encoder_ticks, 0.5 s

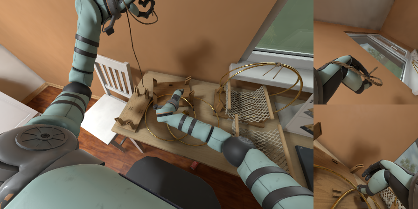R joints 61 -1 -75 69 8 -107 131, 544 102 839, 62 -10 -78, 77 -12 63, 23, tips 13 22 104, 18 57 105, 3 57 105. L joints 47 50 9 96 123 -64 -17, 565 245 1224, 52 -67 -53, -27 47 -84, 0, tips 15 -33 91, 16 -43 92, 5 -38 53. Torso joints 240. Base. Head 24 49. Camera 131 34 1353, 50 27 -83, 40 -91 -5
2741,2031,1199,2828,2139,835,3540,23,13,22,104,18,57,105,3,57,105,2580,2618,2153,3144,3443,1316,1849,0,15,-33,91,16,-43,92,5,-38,53,240,0,0,2048,2319,2603

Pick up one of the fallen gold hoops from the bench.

2813,2072,1172,2821,2219,1058,3406,15,13,25,104,18,55,105,4,56,105,2580,2618,2153,3144,3443,1316,1849,0,16,-42,86,18,-36,88,5,-38,53,240,0,0,2048,2319,2603
